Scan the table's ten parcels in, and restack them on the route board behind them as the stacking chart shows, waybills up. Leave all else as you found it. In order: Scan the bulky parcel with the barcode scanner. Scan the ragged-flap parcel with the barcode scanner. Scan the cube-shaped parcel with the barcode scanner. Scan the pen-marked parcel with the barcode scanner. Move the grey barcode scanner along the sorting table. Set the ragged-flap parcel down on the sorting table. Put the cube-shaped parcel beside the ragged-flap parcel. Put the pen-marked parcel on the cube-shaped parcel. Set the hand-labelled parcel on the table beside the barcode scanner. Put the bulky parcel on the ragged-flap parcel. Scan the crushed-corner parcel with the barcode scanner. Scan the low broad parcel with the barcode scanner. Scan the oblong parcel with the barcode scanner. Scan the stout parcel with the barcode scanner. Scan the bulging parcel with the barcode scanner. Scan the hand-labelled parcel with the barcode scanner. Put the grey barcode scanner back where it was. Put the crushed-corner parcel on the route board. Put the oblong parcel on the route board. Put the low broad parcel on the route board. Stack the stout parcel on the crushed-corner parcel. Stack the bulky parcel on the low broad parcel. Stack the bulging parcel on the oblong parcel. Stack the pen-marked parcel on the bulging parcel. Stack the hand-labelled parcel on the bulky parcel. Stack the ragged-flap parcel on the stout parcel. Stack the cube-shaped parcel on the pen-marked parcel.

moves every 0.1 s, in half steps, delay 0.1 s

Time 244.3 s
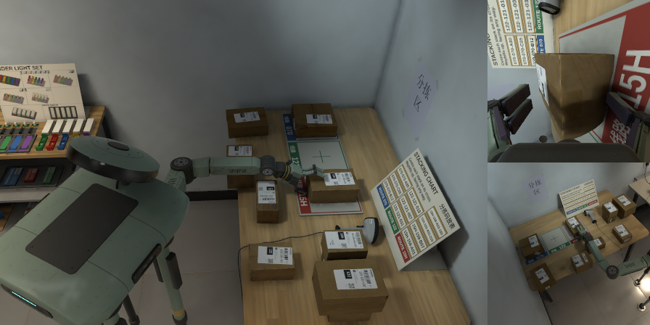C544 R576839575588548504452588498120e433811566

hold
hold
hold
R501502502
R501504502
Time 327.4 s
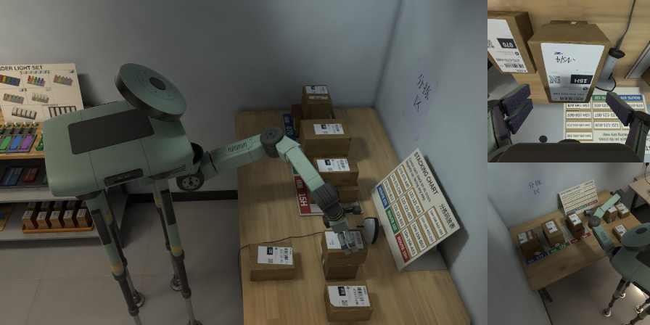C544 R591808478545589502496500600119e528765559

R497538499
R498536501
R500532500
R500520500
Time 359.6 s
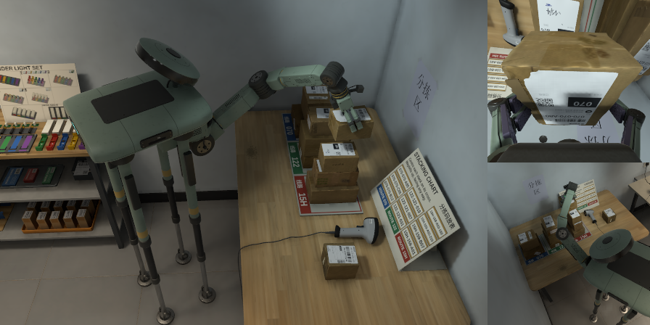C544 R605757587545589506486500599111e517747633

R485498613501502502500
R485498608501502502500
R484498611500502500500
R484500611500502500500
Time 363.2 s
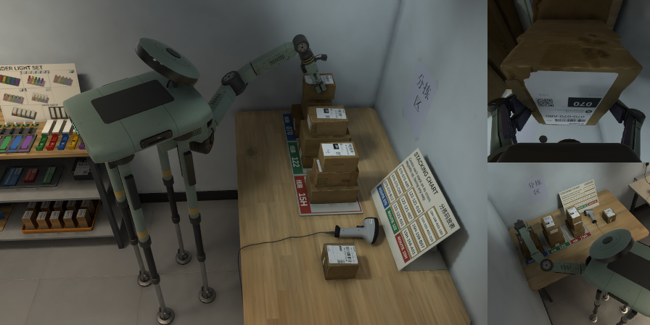C544 R592789698546589502496500600112e486776679

hold
hold
hold
R500476500
R502450499
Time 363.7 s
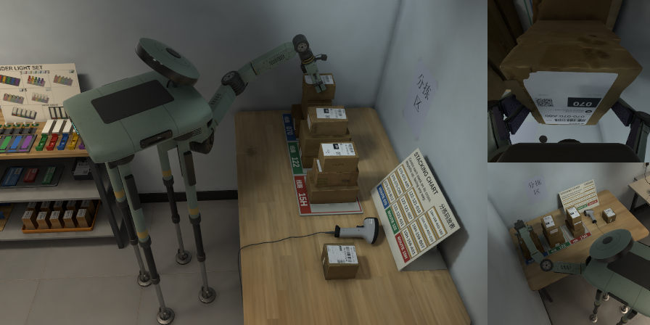C544 R592789698546589502496500600120e486776679

R501430491
R499430478
R501450445
R501478410
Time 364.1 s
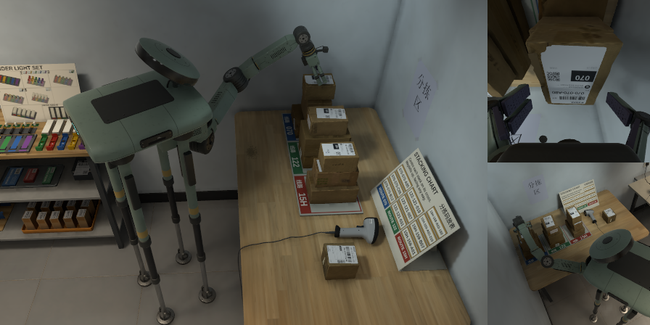C544 R592776696546589502496500600120e489768675

R500494393
R500498389
R500500387
R500500387
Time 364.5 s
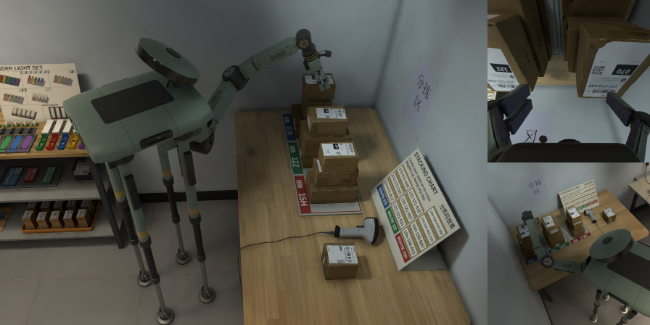C544 R592773675546589502496500600120e487767675

R500500387e516500491
R500502389
R499502392
R500500393
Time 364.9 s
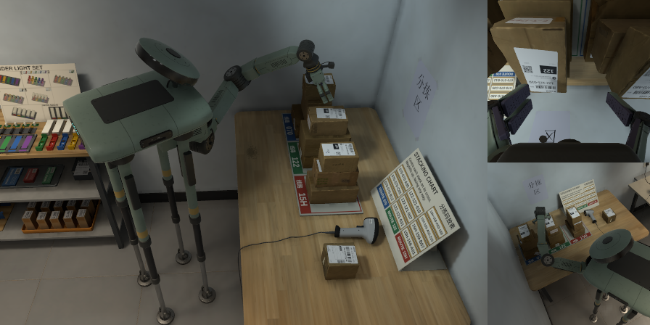C544 R592773650546589502495500600120e490766673

R499500392
R499500392
R500500389
R499500392
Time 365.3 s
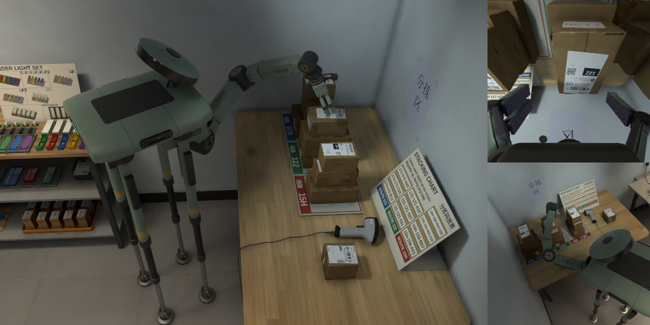C544 R592773627546589502495500600120e496762668

R498500390e543486458
R499498392
R500500389
R500500389
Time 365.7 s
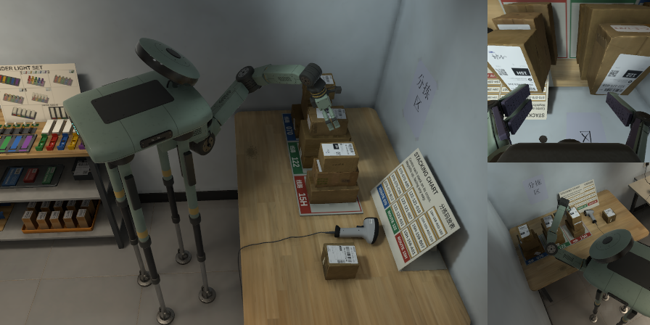C544 R591773603546589502495500600120e505758658

R500500389
R500500389
R499498392e544490429
R498500390e553510425
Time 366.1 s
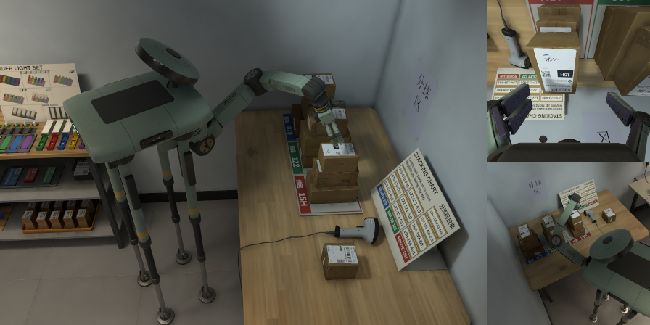C544 R591773579546589502495500600120e514753645

R500502389e550512420
R501504391e538500416
R500512393
R498524394
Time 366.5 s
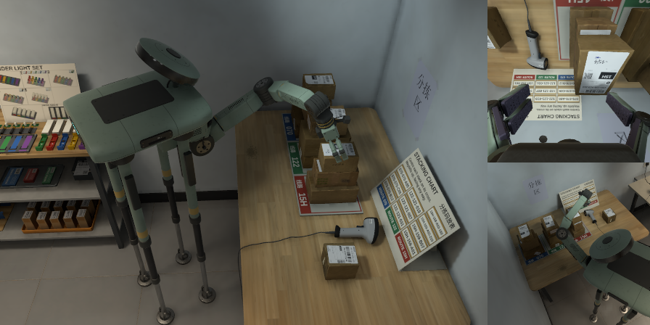C544 R591773555546589502496500600120e524754627

R500538398
R500550404
R500558409
R500564409
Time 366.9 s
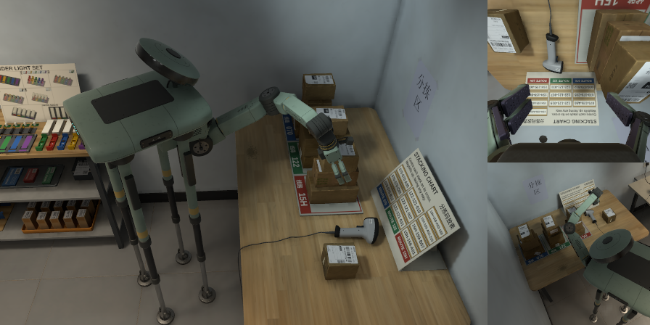C544 R591781533546589503495500600120e529755610

R498566409
R500564413
R499564411
R500564413
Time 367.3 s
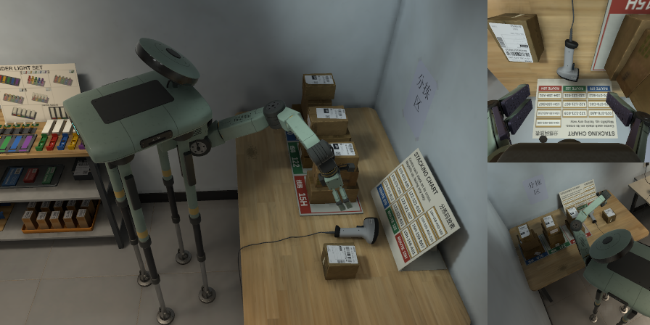C544 R591795513546589502495500600120e532761594

R501566410
R501564410
R499562411
R500560418500502500500
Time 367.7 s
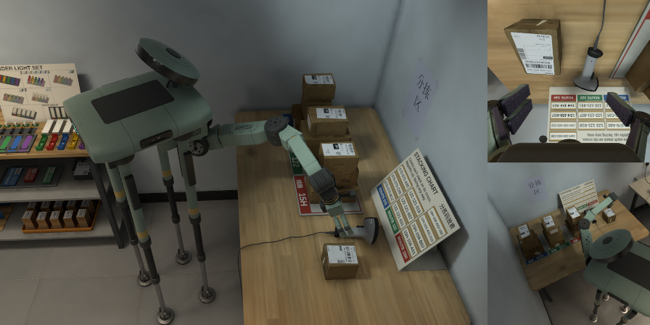C544 R590811491546589503495500600120e531770571

R501550430
R501536452
R501518476
R501506493
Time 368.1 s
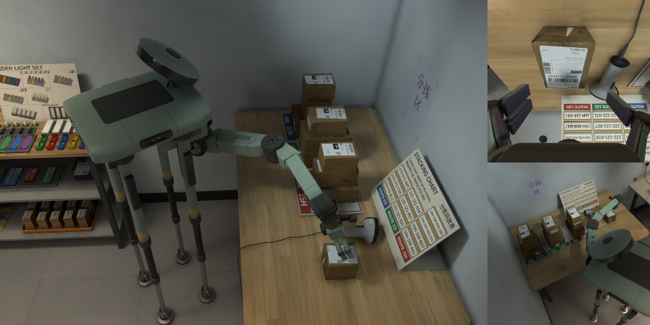C544 R590820479545589503496499600120e528775560

hold
hold
R500526500
R502552499
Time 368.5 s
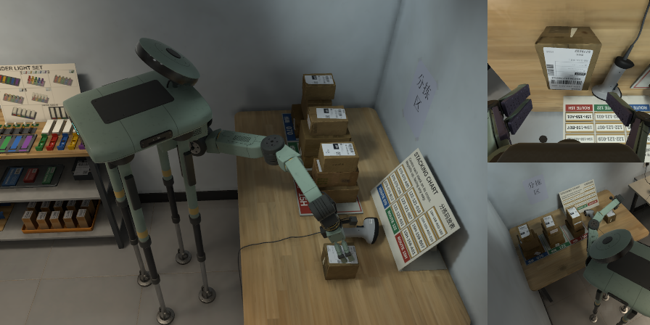C544 R590820478546589502496500600120e528776559

R502562499
R502552499
R498542501
R500536500
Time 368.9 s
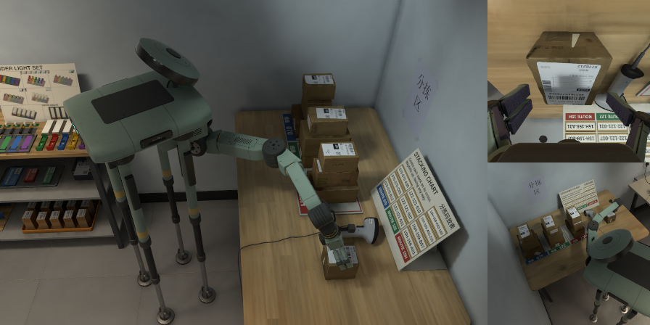C544 R591832478546589502496499600120e529781560

R501536502
R501534502
R500520500
hold
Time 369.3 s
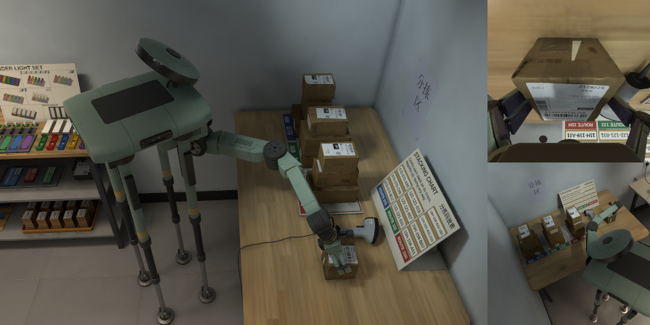C544 R591840478546589502496499600120e530785561

hold
R500498500498500501477
R500500500
R500500500500500500500
